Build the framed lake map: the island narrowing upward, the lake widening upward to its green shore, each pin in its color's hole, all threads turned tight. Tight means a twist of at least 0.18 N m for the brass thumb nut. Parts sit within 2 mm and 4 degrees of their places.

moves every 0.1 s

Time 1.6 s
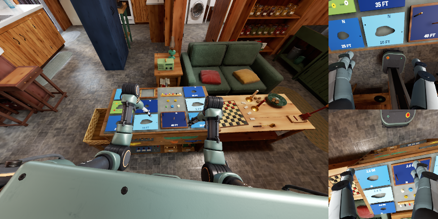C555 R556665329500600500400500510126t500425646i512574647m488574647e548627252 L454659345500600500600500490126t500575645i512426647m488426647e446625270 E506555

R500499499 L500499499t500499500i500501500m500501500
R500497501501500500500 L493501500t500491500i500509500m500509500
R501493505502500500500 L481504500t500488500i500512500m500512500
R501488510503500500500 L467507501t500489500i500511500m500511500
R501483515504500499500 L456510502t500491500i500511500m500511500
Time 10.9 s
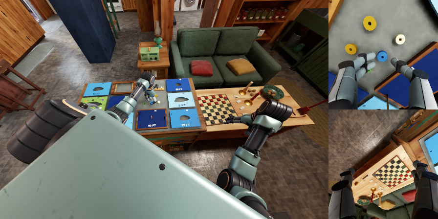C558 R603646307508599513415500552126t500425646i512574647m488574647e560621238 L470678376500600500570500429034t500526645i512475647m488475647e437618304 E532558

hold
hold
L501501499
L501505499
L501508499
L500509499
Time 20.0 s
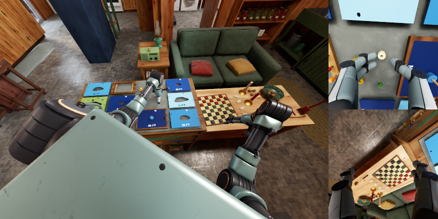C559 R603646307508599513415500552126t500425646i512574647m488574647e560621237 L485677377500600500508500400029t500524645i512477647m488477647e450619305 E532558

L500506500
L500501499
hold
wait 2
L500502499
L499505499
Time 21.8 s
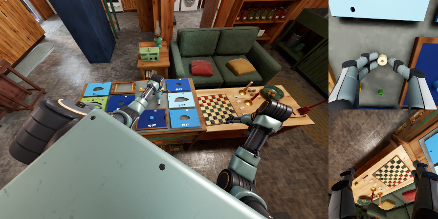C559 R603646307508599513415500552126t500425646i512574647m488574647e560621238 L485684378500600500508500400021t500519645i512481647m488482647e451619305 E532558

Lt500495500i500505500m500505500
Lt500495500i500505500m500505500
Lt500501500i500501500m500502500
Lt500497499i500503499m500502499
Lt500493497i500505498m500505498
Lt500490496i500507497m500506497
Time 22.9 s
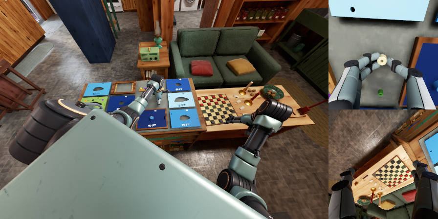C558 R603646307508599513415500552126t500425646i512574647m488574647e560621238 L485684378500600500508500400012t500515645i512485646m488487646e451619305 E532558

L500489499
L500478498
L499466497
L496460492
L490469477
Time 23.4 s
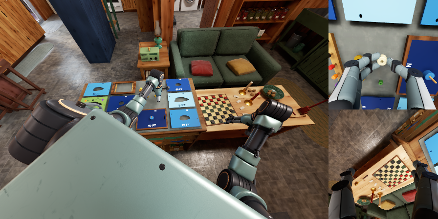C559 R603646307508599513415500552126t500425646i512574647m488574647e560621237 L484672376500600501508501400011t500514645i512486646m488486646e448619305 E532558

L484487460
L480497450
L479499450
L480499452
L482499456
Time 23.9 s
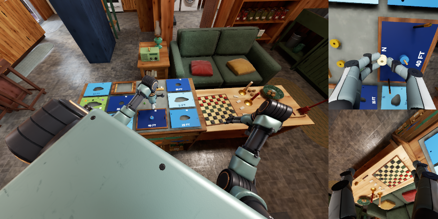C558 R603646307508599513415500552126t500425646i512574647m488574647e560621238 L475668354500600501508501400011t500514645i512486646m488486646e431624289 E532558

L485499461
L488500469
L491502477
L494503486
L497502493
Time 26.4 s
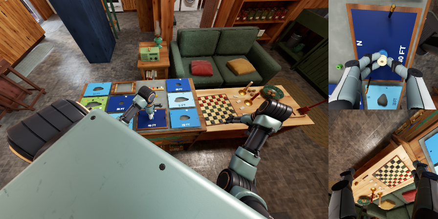C558 R603646307508599513415500552126t500425646i512574647m488574647e560621238 L473672339500600500508500400011t500515645i512487646m488486646e426626276 E532558

L500504499
L500509499
L499511498
L499509498t500495498i500503499m500505498
L500505499t500498499i500501499m500502499
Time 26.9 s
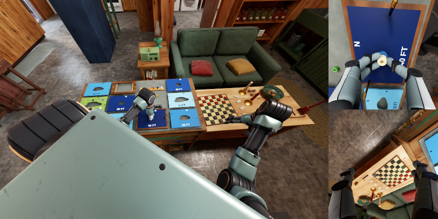C558 R603646307508599513415500552126t500425646i512574647m488574647e560621238 L473676339500600500508500400011t500515645i512487646m488486646e426626275 E532558

Lt500501500i500499500m500499500
L500499499t500502500i500498500m500498500
Lt500503500i500497500m500497500
Lt500504500i500496500m500496500
Lt500506500i500493500m500493500
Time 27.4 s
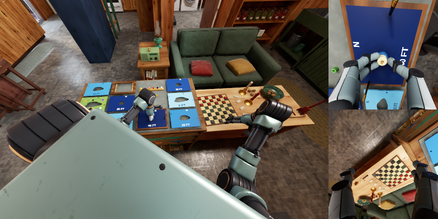C558 R603646307508599513415500552126t500425646i512574647m488574647e560621238 L473676339500600500508500400018t500518645i512483646m488483647e426626275 E532558

Lm500495500
Lt500504500
hold
hold
hold
L500492499
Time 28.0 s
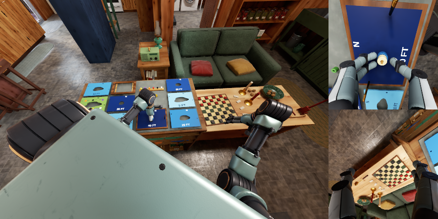C558 R603646307508599513415500552126t500425646i512574647m488574647e560621238 L473676339500600500508500400029t500524645i512478646m488478647e426626275 E532558

L499484500
L496479507
L492481516t500496500i500503500m500503500
L486488530t500497500i500502500m500502500
L480496541i500503500m500503500
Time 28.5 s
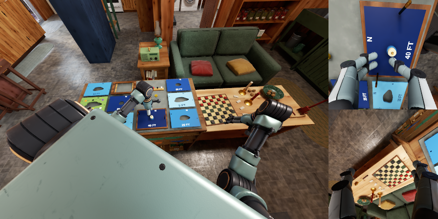C558 R603646307508599513415500552126t500425646i512574647m488574647e560621238 L469669348500600500508500400025t500521645i512479646m488480647e422623283 E532558

R500499499 L476503547t500498500
L476507547t500495498i500504499m500505499
L478511543t500498500i500501500m500501500
L481513537t500501500
L484514529
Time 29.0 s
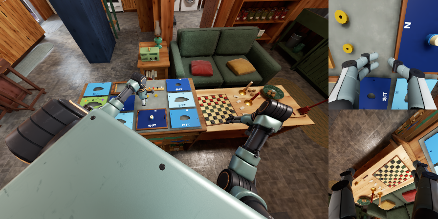C558 R603646307508599513415500552126t500425646i512574647m488574647e560621238 L457674370500600499508499400020t500519645i512482646m488482646e420616298 E532558

L489513521t500502501
L494512512m500499500
L497510505
L499506500
hold
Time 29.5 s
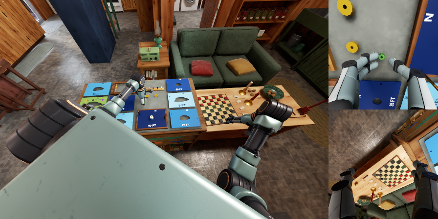C558 R603646307508599513415500552126t500425646i512574647m488574647e560621238 L455679375500600500508500400022t500520646i512481646m488481646e423616302 E532558

hold
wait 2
L500501499
L500504500
L500507500
L501508500
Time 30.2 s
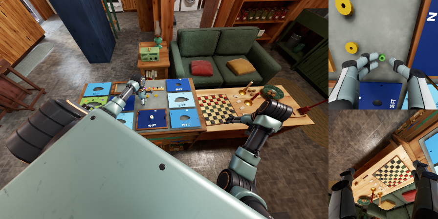C558 R603646307508599513415500552126t500425646i512574647m488574647e560621238 L455681375500600500508500400022t500520646i512481646m488481646e424616302 E532558

L501507499
L500504499
hold
L500500498
Lt500495500i500503500m500504500
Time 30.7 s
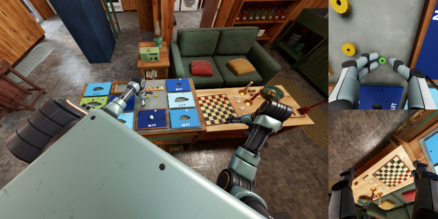C558 R603646307508599513415500552126t500425646i512574647m488574647e560621238 L455684375500600500508500400022t500520646i512481646m488481646e425617302 E532558

Lt500494500i500504500
L500499499i500504500m500505500
Lt500494499i500504500m500505500
Lt500494499i500504500m500505500
Lt500494499i500504500m500505500
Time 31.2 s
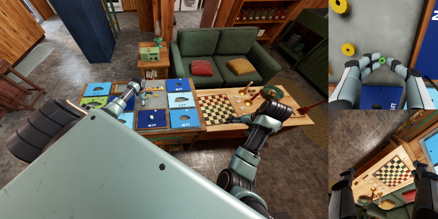C558 R603646307508599513415500552126t500425646i512574647m488574647e560621238 L455684375500600500508500400010t500514645i512486646m488487647e425617301 E532558

Lt500499500i500504500m500505500
Lt500499499i500501499m500501499
Lt500495497i500503498m500503498
hold
Lt500494498i500503499
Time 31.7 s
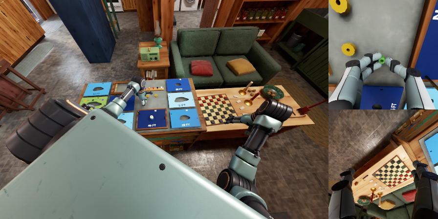C558 R603646307508599513415500552126t500425646i512574647m488574647e560621238 L455684375500600500508500400006t500512644i512488646m488489646e425617301 E532558

Lt500496499m500503499
hold
Lm500504499
hold
L500497499
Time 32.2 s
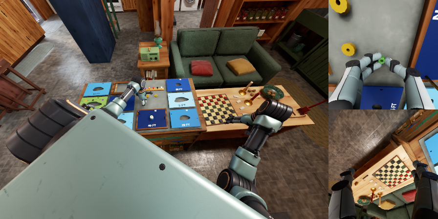C558 R603646307508599513415500552126t500425646i512574647m488574647e560621238 L455684375500600500508500400006t500511645i512488646m488489646e425617301 E532558

L500487499
L500475498
L503464492
L507460483
L513472467
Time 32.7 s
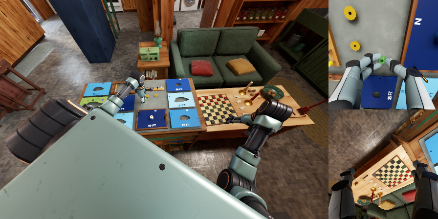C559 R603646307508599513415500552126t500425646i512574647m488574647e560621237 L456671372500600500508500400006t500511645i512488646m488489646e420615301 E532558

L519488453
L523498444
L523500446
L520500452t500497499m500503499
L516500462
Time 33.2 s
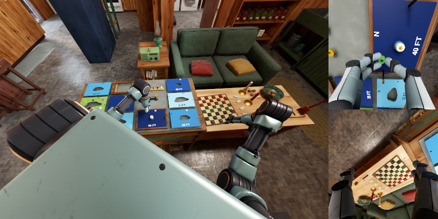C558 R603646307508599513415500552126t500425646i512574647m488574647e560621238 L467668348500600501508501400006t500511645i512488646m488489646e418621286 E532558

L511501472t500498499i500502499m500502499
L507503481
L504502491
hold
hold
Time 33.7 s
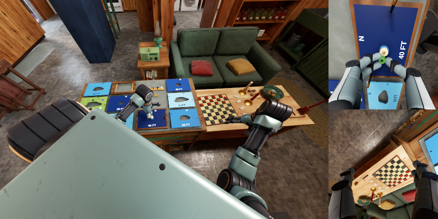C558 R603646307508599513415500552126t500425646i512574647m488574647e560621238 L470669340500600500508500400006t500512645i512488646m488489646e421624278 E532558

hold
hold
hold
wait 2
L505500497
L509501495
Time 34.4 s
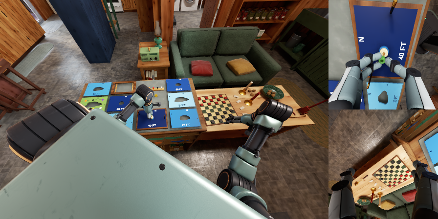C558 R603646307508599513415500552126t500425646i512574647m488574647e560621238 L472670339500600500508500400006t500512645i512488646m488489646e422624278 E532558

L508501495
L503501497
L500502499
L499502499
L499502499
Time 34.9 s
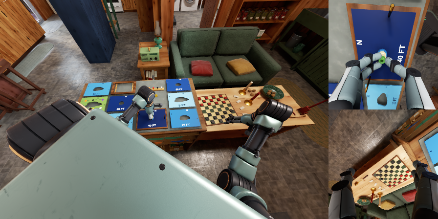C558 R603646307508599513415500552126t500425646i512574647m488574647e560621238 L473671339500600500508500400006t500512645i512488646m488489646e425626276 E532558

L500502499
hold
hold
hold
L500501499
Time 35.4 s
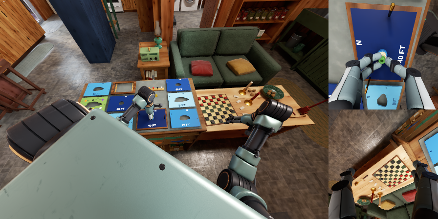C558 R603646307508599513415500552126t500425646i512574647m488574647e560621238 L473672339500600500508500400006t500512645i512488646m488489646e425626276 E532558

L500503499i500501500
Lt500499500m500501500
Lt500501500i500499500m500499500
Lt500502500i500498500m500498500
Lt500504500i500496500m500496500
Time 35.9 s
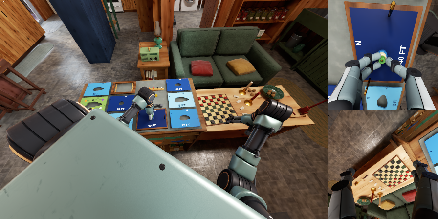C558 R603646307508599513415500552126t500425646i512574647m488574647e560621238 L473673339500600500508500400009t500513645i512487646m488488646e425626276 E532558

Lt500505500i500495500m500495500
Lt500506500i500495500m500494500
Lm500495500
hold
hold
Lt500501500
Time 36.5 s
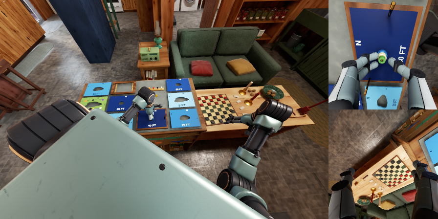C558 R603646307508599513415500552126t500425646i512574647m488574647e560621238 L473673339500600500508500400022t500520645i512481646m488481646e425626276 E532558

hold
hold
L500492499i500499500
L500486499
L500488499
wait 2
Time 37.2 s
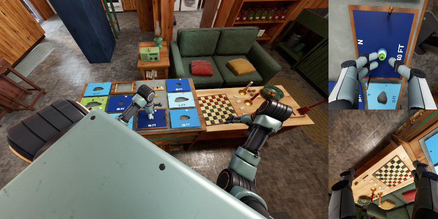C558 R603646307508599513415500552126t500425646i512574647m488574647e560621238 L473669339500600500508500400023t500521645i512481646m488481646e424626277 E532558

hold
Lt500504502i500496502m500495502
Lt500525504i500475504m500474504
Lt500555498i500448499m500449499
Lt500565487i500435489m500435489
Lt500558477i500445483m500445483
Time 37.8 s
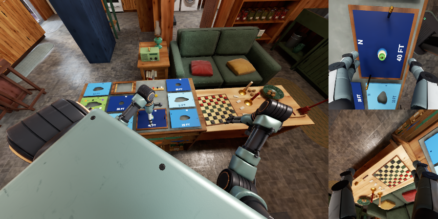C558 R603646307508599513415500552126t500425646i512574647m488574647e560621238 L473669339500600500508500400126t500577643i512426645m488427646e425626277 E532558

Lt500535479i500461480m500461480
Lt500515489
Lm500490492
Lt500506495
L496496501t500488509i500516510m500515510
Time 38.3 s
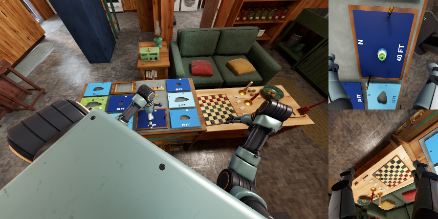C558 R603646307508599513415500552126t500425646i512574647m488574647e560621238 L473669339500600500508500400126t500600628i512399629m488399630e425626277 E532558

L487491506m500516510
L475487513
L464488519
L456491524
L453495525t500499501i500501501
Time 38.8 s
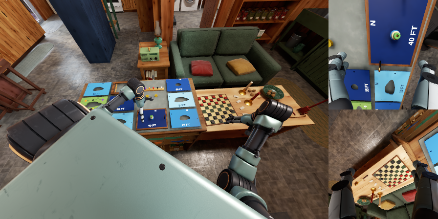C558 R603646307508599513415500552126t500425646i512574647m488574647e560621238 L457664348500600500508500400126t500586638i512415639m488415639e406614288 E532558

L453497525
L452499526
L453501526
L451503526
L454507525
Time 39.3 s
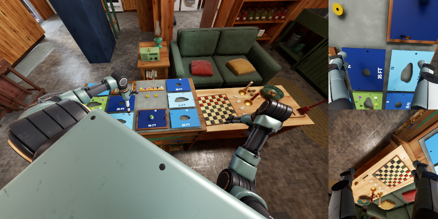C558 R603646307508599513415500552126t500425646i512574647m488574647e560621238 L432666361500600500508500400126t500586639i512415640m488415639e388590297 E532558

L455512524
L457515523
L460517521
L467517517
L473515514
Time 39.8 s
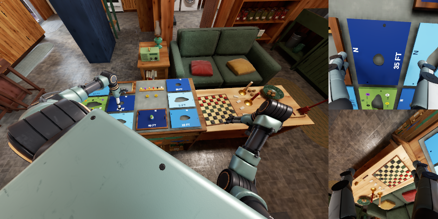C558 R603646307508599513415500552126t500425646i512574647m488574647e560621238 L412674372501600500508500400126t500586639i512415640m488415639e390590300 E532558

L481512509
L490511504
L496508500
L500504499
hold
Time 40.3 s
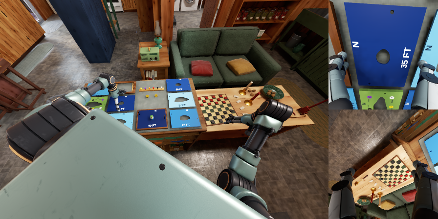C558 R603646307508599513415500552126t500425646i512574647m488574647e560621238 L408679374500600500508500400126t500586639i512415640m488415639e393594300 E532558

hold
hold
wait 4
L500502499
L500505500501500500500
L500508500
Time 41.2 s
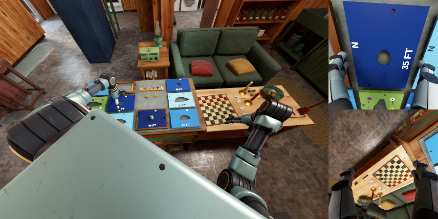C558 R603646307508599513415500552126t500425646i512574647m488574647e560621238 L408680375500600501508501400126t500586639i512415640m488415639e394596300 E532558

L500509499
L500509499
L500508499
L500505498
L500502499
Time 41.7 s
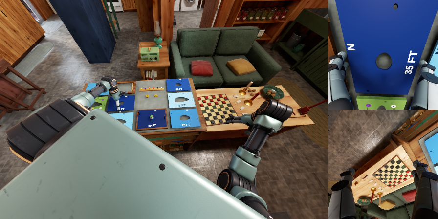C559 R603646307508599513415500552126t500425646i512574647m488574647e560621238 L408685375500600501508501400126t500586639i512415640m488415639e397599300 E532558

L500501499
hold
hold
hold
Lt500495503i500505503m500503502
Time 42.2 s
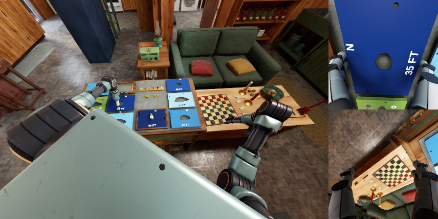C558 R603646307508599513415500552126t500425646i512574647m488574647e560621238 L408685375500600501508501400126t500586639i512415640m488415640e397599300 E532558

Lt500499500
Lt500501500i500505503m500503503
Lt500501499i500499499m500503502
Lt500501500m500504503
Li500499499m500506503
